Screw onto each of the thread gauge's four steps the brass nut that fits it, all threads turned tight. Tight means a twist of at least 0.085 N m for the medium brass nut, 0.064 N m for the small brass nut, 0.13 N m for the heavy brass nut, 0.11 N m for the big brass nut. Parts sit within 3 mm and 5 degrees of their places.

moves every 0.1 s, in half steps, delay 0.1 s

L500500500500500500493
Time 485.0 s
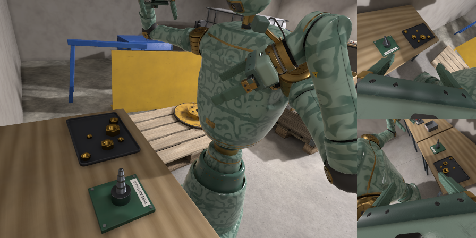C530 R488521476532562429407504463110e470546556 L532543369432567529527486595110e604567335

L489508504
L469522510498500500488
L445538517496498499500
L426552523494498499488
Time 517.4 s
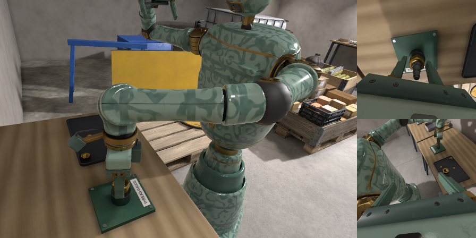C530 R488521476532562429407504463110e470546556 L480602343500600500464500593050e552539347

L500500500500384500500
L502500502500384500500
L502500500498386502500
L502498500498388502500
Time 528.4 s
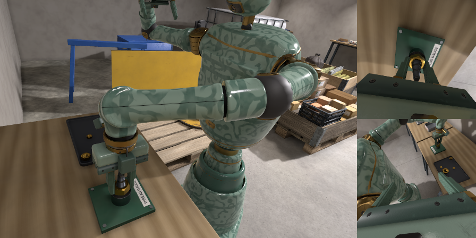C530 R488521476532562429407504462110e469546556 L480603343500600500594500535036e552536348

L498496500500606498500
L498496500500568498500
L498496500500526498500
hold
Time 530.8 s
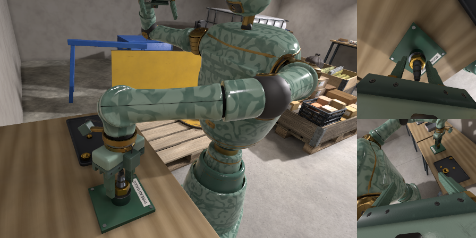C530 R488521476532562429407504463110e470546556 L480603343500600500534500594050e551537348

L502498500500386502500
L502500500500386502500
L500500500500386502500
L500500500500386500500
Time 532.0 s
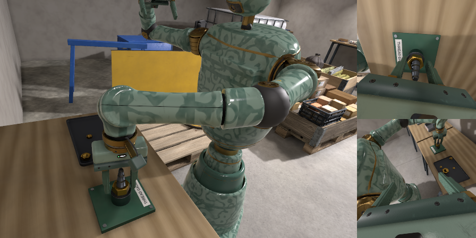C530 R488521476532562429407504463110e470546556 L480603342500600500417500445050e552541347

L500500502500386502500
L502500500500386502500
L502500500500386502500
L502500500500392502500
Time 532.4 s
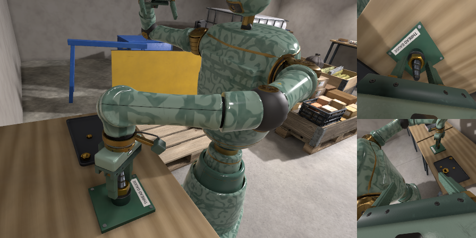C530 R488521476532562429407504463110e470546556 L480603342500600500486500401050e552544347

L502500500500422500500
L500498500500454500476
hold
L502498500500502500500
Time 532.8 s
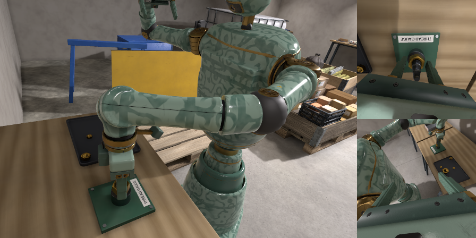C530 R488521476532562429407504463110e470546556 L480603343500600500535500406036e552545347

L502498500500524500500
L502498500500546500500
L502498500500572500500
L500498500500594498500
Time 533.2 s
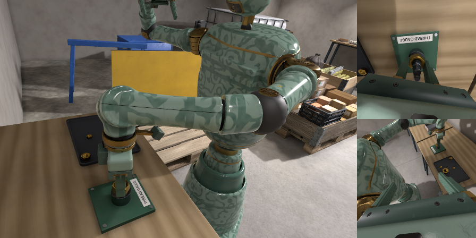C530 R488521476532562429407504463110e470546556 L480603343500600500512500401036e552544347

L500498498500604498500
L500498498500606498500
L500498498500606498500
L500498498500606498500
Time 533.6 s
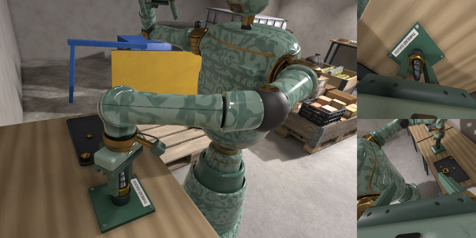C530 R488521476532562428407504462110e470546556 L480603343499600500441500419036e552542347

L501498496500606498500
L501498496499606496500
L501498496499604496500
L499498496498604498500
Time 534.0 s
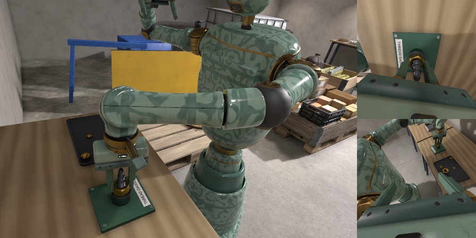C530 R488521476532562428407504463110e470546556 L480603343499600500401499483036e552540347

L499498496498606498500
L499498496498608498500
L499498496498606498500
L497498495498604498500
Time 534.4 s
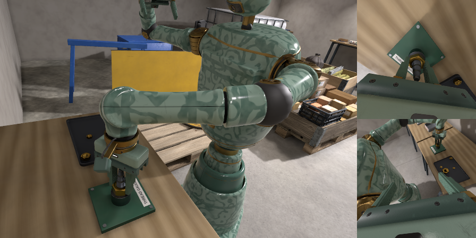C530 R488521476532562428407504462110e470546556 L480603343499600501418499557036e552539347

L497498495498604498500
L497498495498608498500
L497498497498606500500
L497498497498606500500
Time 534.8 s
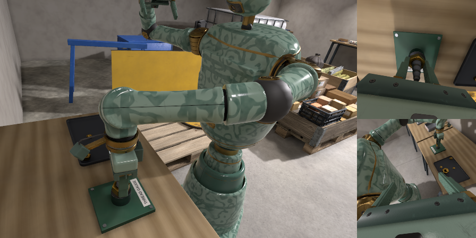C530 R488521476532562428407504462110e470546556 L480603343500600501481499598036e552537347

L497498497498604500500
L497498497498606500500
L497498497498606500500
L496498499498606500500
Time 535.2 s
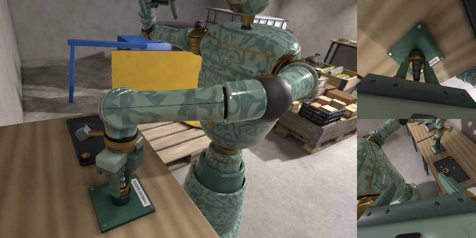C530 R488521476532562429407504462110e470546556 L480604343500600501554499584036e552536348

L496498499498606500500
L496498499498602498500
L496498499498588498500
L498496500498572500500
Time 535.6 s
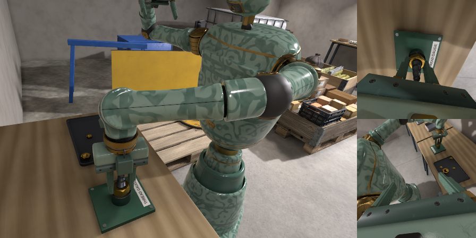C530 R488521475532562429407504462110e469546556 L480604343500600501597500524036e551536348

L498496500498552500500
L498496500498538500500
L498496500498524500500
L498496500498512500500
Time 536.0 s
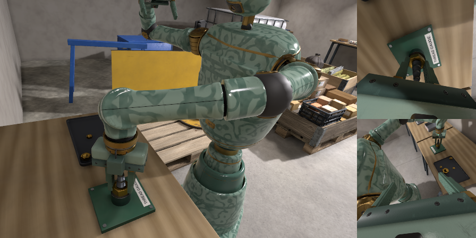C530 R488521476532562429407504463110e470546556 L480604343500600501599500490036e551535348

L498496500498506500500
L498496500498506500500
L498496500498506500500
L498496500498506500500
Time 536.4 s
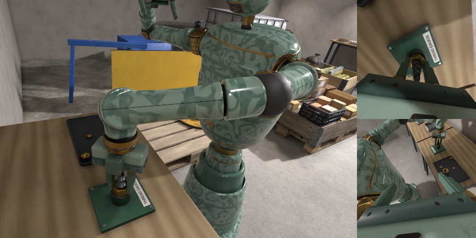C530 R488521476532562429407504463110e470546556 L480604343500600501599501485036e551535348

L500500500500500500500
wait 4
L500500500500500500514
hold
hold
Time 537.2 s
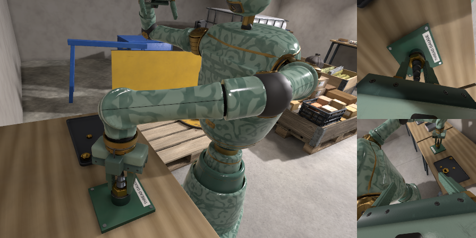C530 R488521476532562429407504463110e470546556 L480604343500600501599501485049e551535348

hold
L502496500
L502478500500486500500
L500454500500466500500
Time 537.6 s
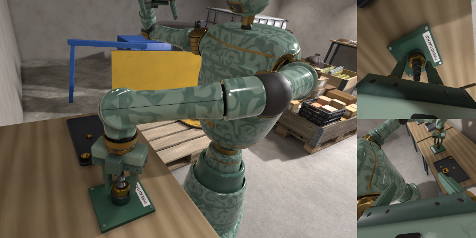C530 R488521476532562429407504463110e470546556 L480603343500600501599500486050e551535348

L500424502498446500500
L499404504498430502500
L494416527500426508500
L485448558501432516500
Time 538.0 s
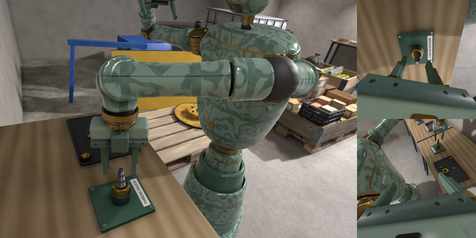C530 R488521476532562429407504462110e470546556 L479586345498600500594502534050e553526349

L476474583501438525500
L473492597502444529495
L471502604503448533500
L471506604505452534500
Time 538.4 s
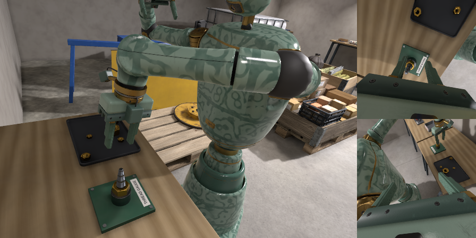C530 R488521476532562429407504462110e470546556 L475583364479598496570518569045e556525347

L469508606509454533500
L469512606514454532500
L471518606514456530500
L471520606514460530500
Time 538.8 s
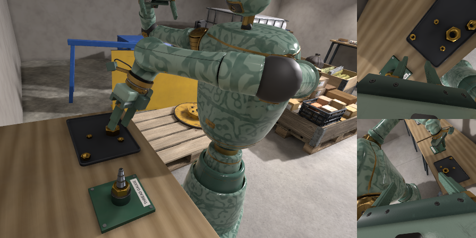C530 R488521475532562429407504462110e469546556 L469585386459591493538524589045e551528350

L472524602516464528500
L474528601517466526500
L474532601517466526500
L472534600517468526500
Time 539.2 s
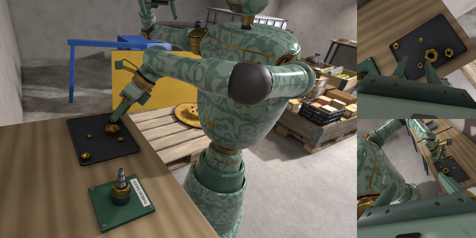C530 R488521475532562429407504463110e469546556 L463591408445583491510517598045e540535359

L473534597519472525500
L475536597519472525500e452522570
L478528581516478520500e459498569
L483520562513484515500e469492557
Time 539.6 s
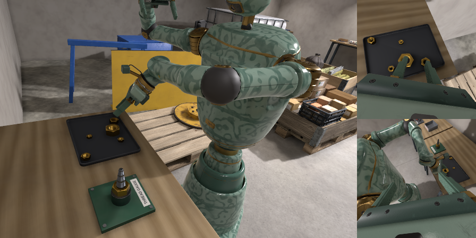C530 R488521476532562429407504462110e469546556 L458598427434575489489504599045e531540373

L490510535508490510500e485494532
Le496498511
L502500498
hold
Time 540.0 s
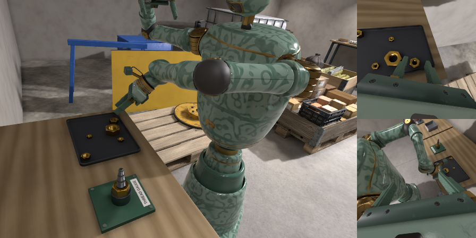C530 R488521476532562429407504462110e470546556 L457600432432572489484500599045e528540377

hold
hold
L492528500500494500500e492502519
L482554498500490500500e484506537
L480558498500492500500e487510534
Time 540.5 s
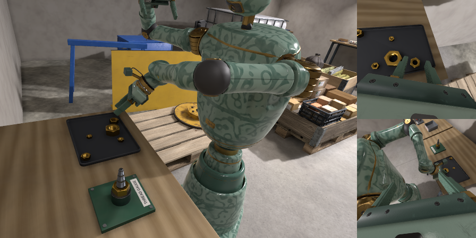C530 R488521475532562429407504463110e470546556 L455604432432572487481500598045e527541381

L486546497e491516521
L494526499500500500500
hold
hold
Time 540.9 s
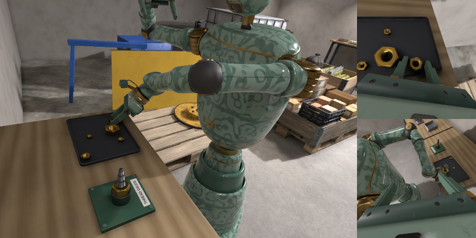C530 R488521475532562429407504463110e469546556 L453612431433573485479500598045e526543384

hold
L502500498500500500460
L502500498500500500460
L500500500500500500471
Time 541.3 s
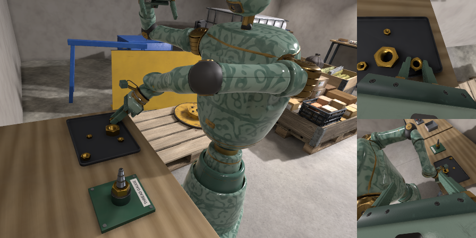C530 R488521476532562429407504463110e469546556 L453612431433573485479500598030e526543384

hold
L500486500
L500464500
L503436495
L507414487
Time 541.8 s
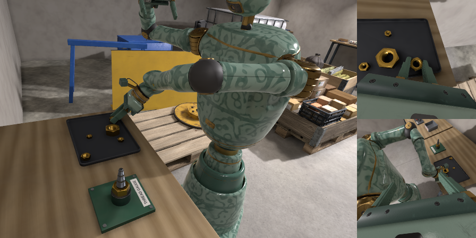C530 R487521476532562429407504463110e469546556 L453607431433573485479500598030e526538382

L513416466500502500500
L526436436500504500500
L535456413500504500500
L539466406500504500500
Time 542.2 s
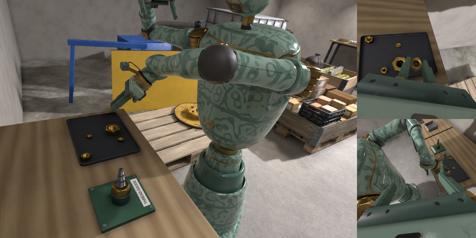C530 R487521476532562428407504462110e470546556 L457592421432572487481500598030e534529369

L539472406500504500500e564476422
L539474406500504500500
L539472404500504500500
L541476406500504498500
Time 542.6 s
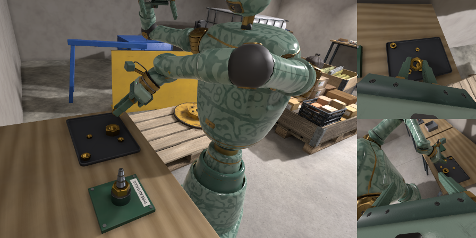C530 R488521476532562428407504462110e470546556 L463587404431572489484500599030e545525356

L541478406500506498500
L541480404e587496445
L541482403500504500500e588496453
L541486404498506500500e586500461
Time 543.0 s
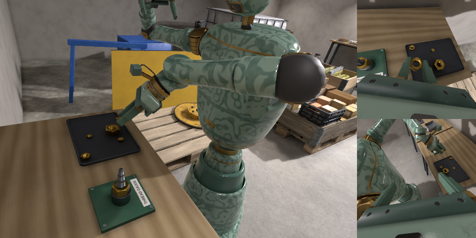C530 R488521476532562428407504462110e470546556 L472581381431572492488500599030e567524340

L539492404e583506467
L539494402500504500500e584512471
L541500404500504500500e581514476
L541502403500504500500e576510481
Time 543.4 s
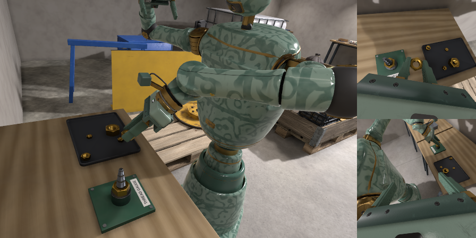C530 R488521476532562428407504462110e470546556 L480580361431572494492500600030e585526334

L537502414500504498500
L528500435500504500500
L519500459
hold
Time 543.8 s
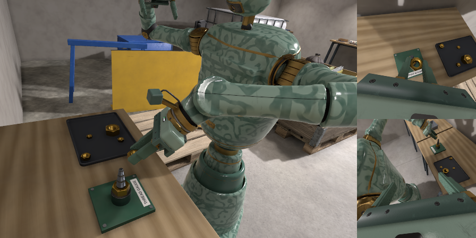C530 R488521475532562428407504463110e470546556 L487580344431572496495500600030e596528332

hold
L500500500
hold
L494500501
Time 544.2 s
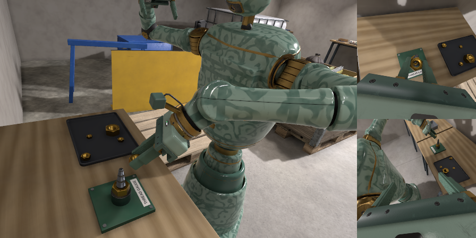C530 R488521476532562429407504463110e470546556 L487580343431572496495500600030e596529332

L481504502
L467510503
L458520503
L465530503
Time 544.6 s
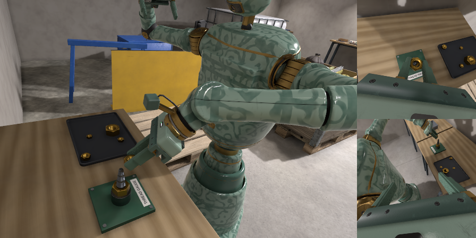C530 R488521476532562429407504463110e470546556 L483582343431572496495500600030e592529333

L484540501500502500500
L498540500
L502532500
L502522502
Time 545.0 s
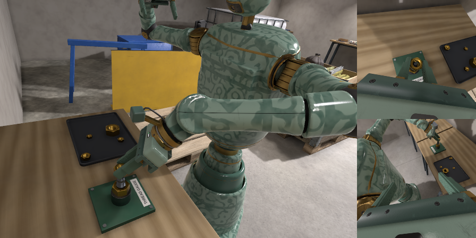C530 R488521475532562429407504463110e470546556 L479590343431572497495500600030e586533333

hold
hold
hold
L502500500
L502504500
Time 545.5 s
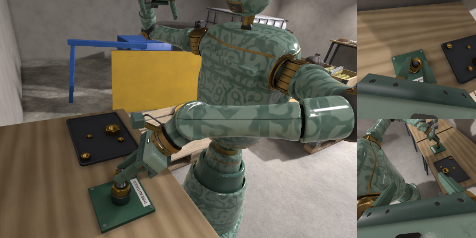C530 R488521475532562429407504463110e470546556 L479592343431572497495500600030e586534333

L502508500
L502510500
L502514500
L500500500
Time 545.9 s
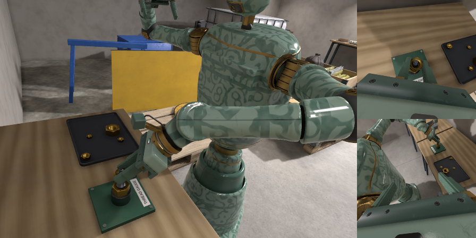C530 R488521476532562428407504462110e470546556 L479593343430571497495500600030e586534332

hold
hold
hold
hold
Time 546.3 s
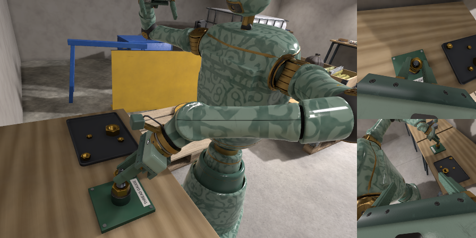C530 R488521475532562429407504463110e470546556 L479593343431572497495500600030e586534333

hold
L502500502
L502504502
L502508502
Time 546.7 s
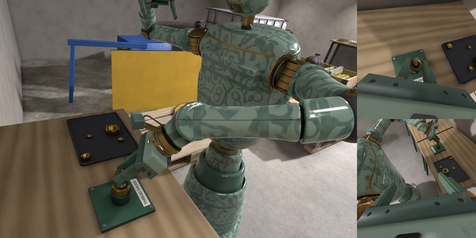C530 R488521475532562429407504462110e470546556 L479593343431572497495500600030e586534333

L502512502500500498500
L502516502
L500498500500500500500
L502496502
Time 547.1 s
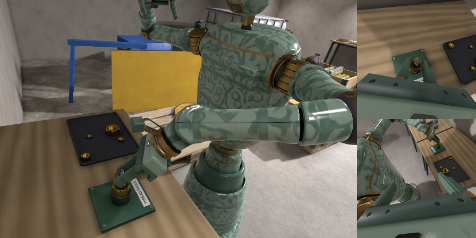C530 R488521475532562429407504463110e470546556 L479594343431572496495500600030e585535332

L502496502500500500500
hold
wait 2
L501496504500500500513
hold
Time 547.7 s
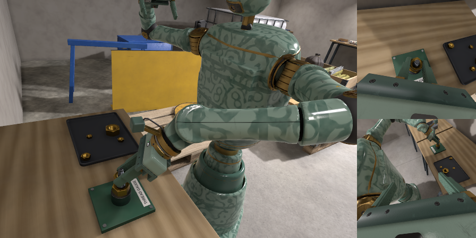C530 R488521475532562429407504463110e470546556 L479594343431572496495500600030e586535333

L501496504
hold
L502500500500500498500
L502500500504488491500
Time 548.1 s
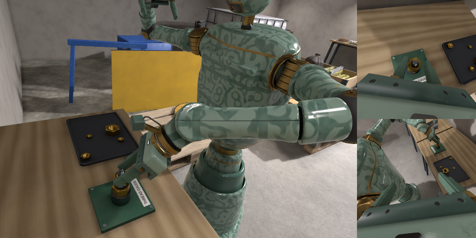C530 R488521476532562429407504463110e470546556 L479594343431572496495500600043e585535333

L502500500509472477500
L500500498514450464500
L502500498520428455500
L504500499523416458500
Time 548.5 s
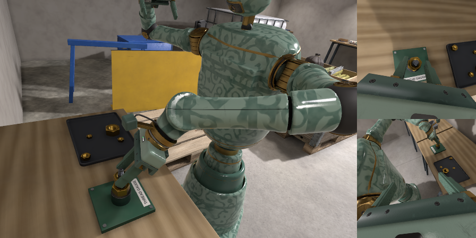C530 R488521475532562429407504463110e470546556 L479594343449585487468496595043e573529337

L504500499526412465500e413474545
L504500499529410471500
L504500501531410478500
L504502501530408486500
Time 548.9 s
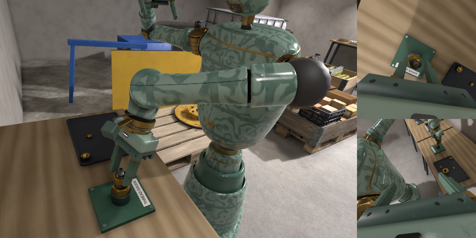C530 R488521476532562429407504463110e469546556 L480595343484597484417495555043e558526345

L502502500526406491500
L502502500522404494500
L502502500515404497500
L502500500508404500500
